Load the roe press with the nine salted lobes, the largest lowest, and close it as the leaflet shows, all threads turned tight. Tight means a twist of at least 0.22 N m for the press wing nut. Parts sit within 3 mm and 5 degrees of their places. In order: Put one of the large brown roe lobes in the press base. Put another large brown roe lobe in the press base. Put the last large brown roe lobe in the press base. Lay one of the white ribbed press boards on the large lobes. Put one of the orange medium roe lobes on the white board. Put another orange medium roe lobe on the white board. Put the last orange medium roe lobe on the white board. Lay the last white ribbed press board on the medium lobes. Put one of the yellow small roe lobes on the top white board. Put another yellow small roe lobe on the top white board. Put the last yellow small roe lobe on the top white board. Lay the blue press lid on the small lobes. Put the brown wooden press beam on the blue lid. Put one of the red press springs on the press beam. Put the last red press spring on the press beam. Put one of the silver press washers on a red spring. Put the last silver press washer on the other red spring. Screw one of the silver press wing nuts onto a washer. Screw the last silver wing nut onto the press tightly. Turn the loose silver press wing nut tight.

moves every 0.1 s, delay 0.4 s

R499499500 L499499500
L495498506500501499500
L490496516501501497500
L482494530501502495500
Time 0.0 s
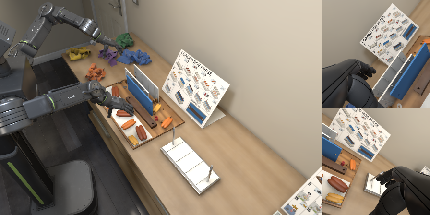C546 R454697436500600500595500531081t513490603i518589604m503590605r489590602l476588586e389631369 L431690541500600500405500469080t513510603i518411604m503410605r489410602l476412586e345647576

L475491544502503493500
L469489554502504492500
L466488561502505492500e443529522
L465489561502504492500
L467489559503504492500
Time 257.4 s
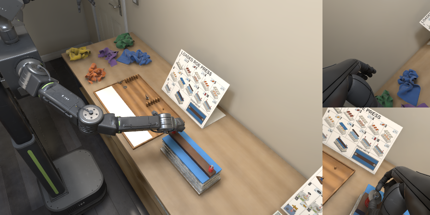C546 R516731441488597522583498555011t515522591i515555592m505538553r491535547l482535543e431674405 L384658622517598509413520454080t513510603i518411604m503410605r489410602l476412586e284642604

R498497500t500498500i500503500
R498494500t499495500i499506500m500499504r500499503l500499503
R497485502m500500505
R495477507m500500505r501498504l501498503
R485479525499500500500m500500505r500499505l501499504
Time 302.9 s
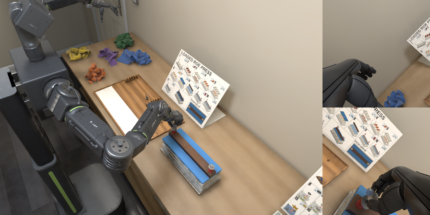C546 R516723442503600500583498556011t512528604i520551605m506553605r492536547l482535542e464666361 L424658590517598509413520454080t513510603i518411604m503410605r489410602l476412586e324642571

R499501498500500499500t501512497m499493497
R499503498
R499505498
R499506499
R499506500
R499506500501501500500
R499506500501508500500t502513496
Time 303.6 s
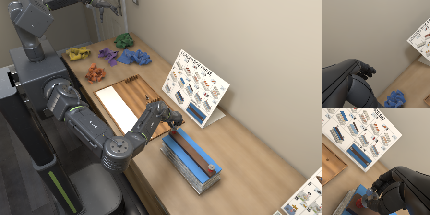C546 R515724441504600500583497555011t512528605i520551605m505553605r492536547l482535542e464666360 L424658590517598509413520454080t513510603i518411604m503410605r489410602l476412586e324642571

R499506500500516500500t502515494i499495498m500493497
R500499500500498500500t502517494i499494498m500492497
Rt501516494
Rt500513495i498492497m500490496
Rt499514495i498493498
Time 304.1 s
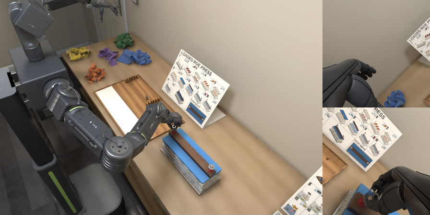C546 R515725441505600500584496554011t513528605i520550604m504552604r492536547l482535542e464666360 L424658589518598509413520454080t513510603i518411604m503410605r489410602l476412586e324642571

hold
hold
R499498499500508500500t497510497i499495499m501493497
R499499499500515500500
R499500499500515500500
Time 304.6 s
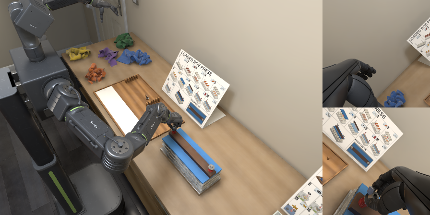C546 R515726441504600500583496555009t515529604i520551605m504552605r492536547l482535542e464667360 L424658589517598509413520454080t513510603i518411604m503410605r489410602l476412586e324642571

hold
hold
hold
Rt500513496i499495498m499492497
Rt500515495i499494498m499491497
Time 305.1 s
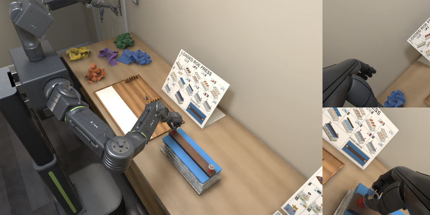C546 R515725441504600500589496546010t513528605i520550605m505553605r492536547l482535542e464667361 L424658590518598509413520454080t513510603i518411604m503410605r489410602l476412586e324642571

R499499498500505500500t501516494m500490496
R500500497500512500500t501517494i499493497m500488495
hold
R501500497500500500500t500516494
R500500498500487500500
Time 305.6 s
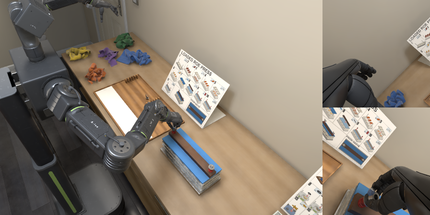C546 R515725441505600500590496543010t512529604i520550605m505553605r492536547l482535542e465668361 L424658590518598509413520454080t513510603i518411604m503410605r489410602l476412586e324642571

R500500498500478500500
R499500498500479500500
hold
R498499498
R498499497
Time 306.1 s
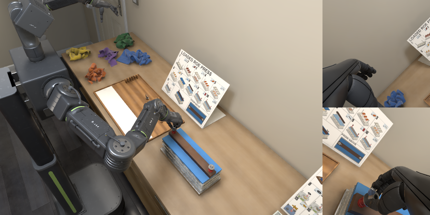C546 R515725441504600499592496539009t513529604i521549604m505553605r492536547l482535542e465668362 L424658590518598509413520454080t513510603i518411604m503410605r489410602l476412586e324642571

hold
R499500496
R500500496
R501500496
R501500497
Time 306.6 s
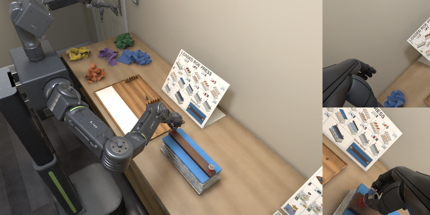C546 R515726441504600500584496554009t513529604i521549604m505553605r492536547l482535542e464667360 L424658590518598509413520454080t513510603i518411604m503410605r489410602l476412586e324642571

R502500497
R502500498
hold
R501500499
R500500499
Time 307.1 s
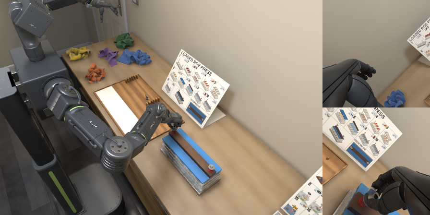C546 R515726441504600500584496555009t513530604i521550604m505553605r492536547l482535542e463666360 L424658590518598509413520454080t513510603i518411604m503410605r489410602l476412586e324642571

hold
R499499499
hold
R498499498
hold
Rt498514495i498495499
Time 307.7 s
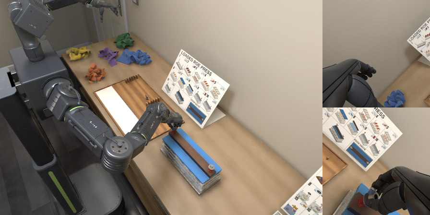C546 R515726441504600500584496555009t513529604i521549604m505553605r492536547l482535542e464667360 L424658590518598509413520454080t513510603i518411604m503410605r489410602l476412586e324642571

Rt499516494i498494498m500487494
hold
Rt499516494i498493498
hold
R499500498
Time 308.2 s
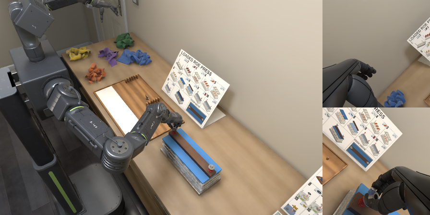C546 R515725441504600500584496555009t513529604i521550605m505553605r492536547l482535542e464667360 L424658590517598509413520454080t513510603i518411604m503410605r489410602l476412586e324642571

R499502498
R500503498500501500500
R500504498500507500500
R500504498500515500500
R500504498500522500500
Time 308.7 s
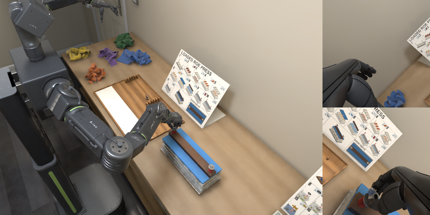C546 R515725441504600500584496555009t513529604i520549605m505553605r492536547l482535542e464666360 L424658590518598509413520454080t513510603i518411604m503410605r489410602l476412586e324642571

R499504498500525500500
R499504497500527500500
R499503497500526500500
R500500498500498500500m499488494
R500500498500489500500
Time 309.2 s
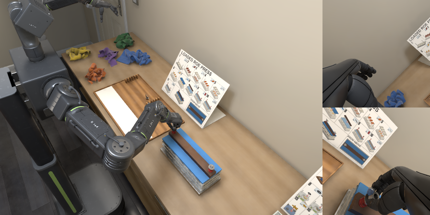C546 R515726441504600500591496541009t513529604i520550605m506553605r492536547l482535542e465668361 L424658590518598509413520454080t513510603i518411604m503410605r489410602l476412586e324642571

hold
hold
hold
hold
R500499497t499513496i498494498m500490496
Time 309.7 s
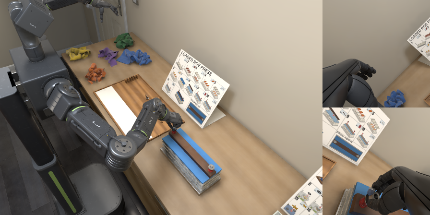C546 R515726442505600499595496531009t513529604i520549605m505553605r492536547l482535542e466671363 L424658590518598509413520454080t513510603i518411604m503410605r489410602l476412586e324642571

R500498497t500505499i499498500m500496499
R499494497500500503500t500499500i500501500m500501500
R499492499500500505500m500501500
R500492507t499499499i500501499m500502499
R502494516t499498499i500501499m500502499
R508497521t500494500i500505500m500505500r500500501l500500501
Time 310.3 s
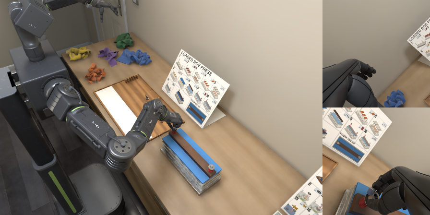C546 R515726442505600500594496533010t513529605i520550606m505553605r492536547l482535542e465670363 L424658590518598509413520454080t513510603i518411604m503410605r489410602l476412586e324642571

R515498522t500489500i500510500m500510500r500498503l500499503
R523499516t500485500i500514500m500514500r500498505l501497503
R527500508t500488500i500512500m500510500r500500504l500499503
R527500498t501493499m500504500r500500502
R524500489i499503500r500500502l500500501
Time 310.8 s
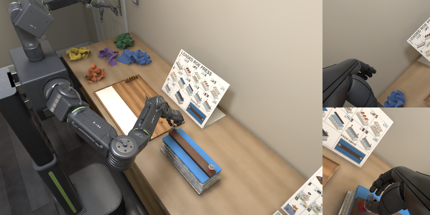C546 R516724445500600500594500533018t513525604i521554605m505557605r492536547l482535543e468671366 L424658589518598509413520454080t513510603i518411604m503410605r489410602l476412586e324642571

R517500481t500501500l500500501
R509500476t498503500r500500502l500500501
R499500474t497504500r500500502l500500501
R490500475t495505500l500500501
R482500480t492504500l501500501
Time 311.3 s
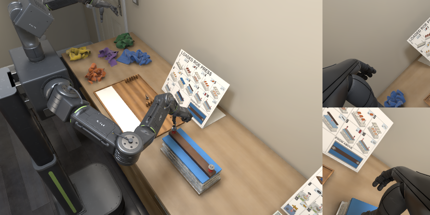C546 R526724448500600499594500533052t514505604i520569605m505569605r492534552l482534547e471674371 L424658590518598509413520454080t513510603i518411604m503410605r489410602l476412586e324642571

R476501487t490501500r500499501l501500501
R473501497t492498500l500500501
R475500508t495496500l500500501
R481500517t499495501
R488500524t501495501
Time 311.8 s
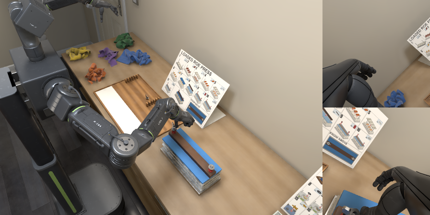C546 R526724440500600500594500533044t516513604i520569605m505569605r492534555l482533548e468671365 L424658590518598509413520454080t513510603i518411604m503410605r489410602l476412586e324642571

R498500525t504496501l500500501e512511519
R507500524t505497500e513511521
R516500518t506499500e512508519
R521499511t507501500
R523499501
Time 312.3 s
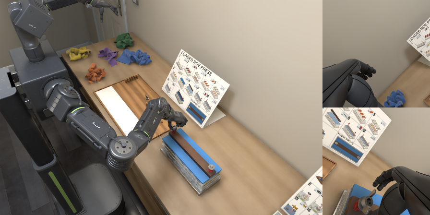C546 R518724442500600500594500533047t506510604i520569605m505569605r492533556l482533549e467671365 L424658589518598509413520454080t513510603i518411604m503410605r489410602l476412586e324642571

R523499492t505505500
R518499483t503507500
R512500477t500508500
R502500474t498507500
R493500474t496506500
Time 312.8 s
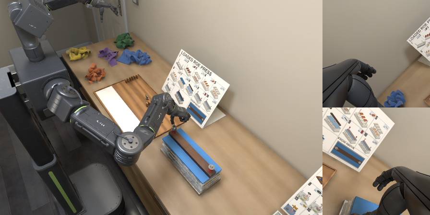C546 R523725449500600499594501533053t513504604i520569605m505569605r492533556l482533550e471674371 L424658590518598509413520454080t513510603i518411604m503410605r489410602l476412586e324642571

R484500479t495503500
R478500485t493501500
R475500494t493497500
R475501503t494495500
R478500513t497493500
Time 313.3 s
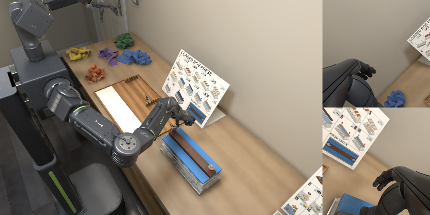C546 R528724442500600500594500533044t518512604i520569605m505569605r492533556l482533550e469672368 L424658590518598509413520454080t513510603i518411604m503410605r489410602l476412586e324642571

R485500520t500493500
R494500525t502493500
R503500525t504495500
R512499521t505497501
R519499514t506499501
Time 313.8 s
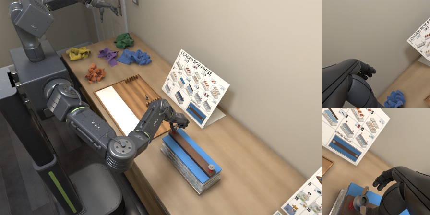C546 R519725440500600500594500533043t508514604i520569605m505569605r492533556l482533550e466670363 L424658589518598509413520454080t513510603i518411604m503410605r489410602l476412586e324642571

R523499505t505502501
R524500496t505505500
R520500487t503507500
R515500480t501508500
R506500475t499508500
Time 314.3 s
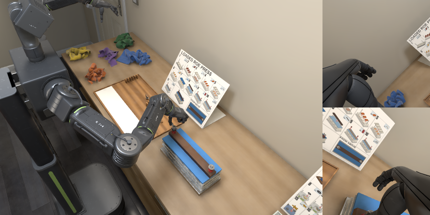C546 R521725448500600499594500533053t510504604i520569605m505569605r492533556l482533550e470674370 L424658589518598509413520454080t513510603i518411604m503410605r489410602l476412586e324642571

R497500474t497507500
R488500476t495505500
R481500481t494502500
R476500490t493498500
R474500499t494495500
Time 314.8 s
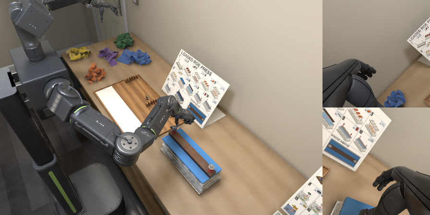C546 R528725445500600500594500533048t518509605i520569605m505569605r492533556l482533550e470674370 L424658590518598509413520454080t513510603i518411604m503410605r489410602l476412586e324642571

R476500510t497493500
R481500518t499493500
R490500523t501493500
R499500525t503495500e512510519
R509499522t504496500
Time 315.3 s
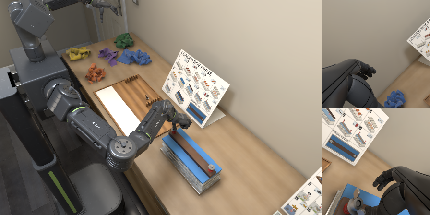C546 R522725439501600500594500533041t511516604i520569605m505569605r492533556l482533550e466670363 L424658589517598509413520454080t513510603i518411604m503410605r489410602l476412586e324642571

R516499518t505499500
R521499510t506501501
R523500501t505504501
R522500490t504506501
R518500482t502507500
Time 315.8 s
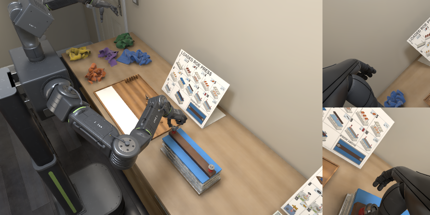C546 R519725446500600499594500533051t508506604i520569605m505569605r492533556l482533550e469673368 L424658589518598509413520454080t513510603i518411604m503410605r489410602l476412586e324642571

R510499476t500507500
R501500474t498507500
R492500475t496506500
R484500479t494504500
R479500488t493501499
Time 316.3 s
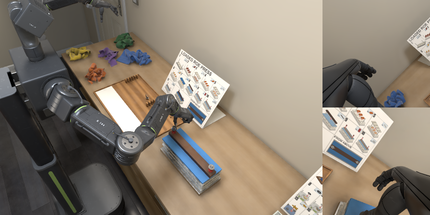C546 R527725447500600499594500533051t516505605i520569605m505569605r492533556l482533550e471674371 L424658590518598509413520454080t513510603i518411604m503410605r489410602l476412586e324642571

R477500497t493497499
R482500501t495494500
Rt498492500
R494500501t500492500
Rt502493500
